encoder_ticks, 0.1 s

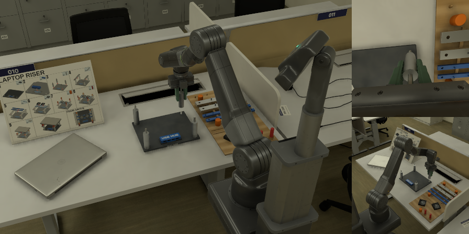R joints -11 51 66 0 62 -168, 663 56 107, 0 0 -100, -2 -100 0, 25. Torso joints 454. Base. Camera -843 581 1213, 75 -25 -61, -33 -94 -2
1917,2631,2804,2049,2755,141,25,454,0,0,2048

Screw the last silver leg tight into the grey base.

1917,2650,2812,2049,2727,141,16,454,0,0,2048
